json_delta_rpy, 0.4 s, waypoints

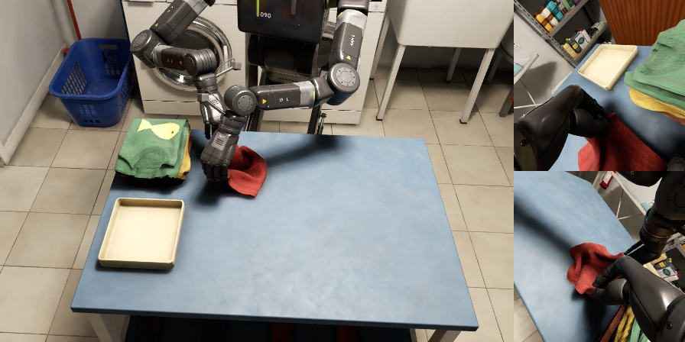R 475 -57 73, 0 1 -100, 75 66 1, 0, tips 16 38 126, 21 54 127, 6 53 126, -13 47 121, -28 49 109. L 627 -32 73, -2 -8 -100, -98 20 0, 0, tips 17 -37 124, 22 -54 127, 2 -50 125, -13 -47 121, -27 -49 109. Base. Camera 1453 332 1034, -66 -19 -73, -29 96 2

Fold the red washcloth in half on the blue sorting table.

{"right": {"position": {"x": -0.6, "y": 1.9, "z": 6.0}, "rotation": {"roll": -0.1, "pitch": 0.1, "yaw": 0.0}, "thumb": {"thumb_x": 6.2, "thumb_y": 49.7, "thumb_z": -31.5}, "index": {"index_x": -2.9, "index_y": -29.0, "index_z": -15.2}, "middle": {"middle_x": -1.2, "middle_y": -15.2, "middle_z": -8.3}, "ring": {"ring_x": 0.0, "ring_y": 0.9, "ring_z": 0.0}, "little": {"little_x": 0.1, "little_y": 0.3, "little_z": 0.0}}, "left": {"position": {"x": 1.3, "y": 2.5, "z": 6.0}, "thumb": {"thumb_x": 4.6, "thumb_y": -44.9, "thumb_z": -27.6}, "index": {"index_x": -4.1, "index_y": 30.0, "index_z": -16.0}, "middle": {"middle_x": 3.1, "middle_y": 12.6, "middle_z": -7.6}, "ring": {"ring_x": 0.1, "ring_y": -0.6, "ring_z": 0.4}, "little": {"little_x": -0.3, "little_y": -0.4, "little_z": 0.0}}, "base": {"forward": 0.0, "left": 0.6, "turn_left": 0.0}}
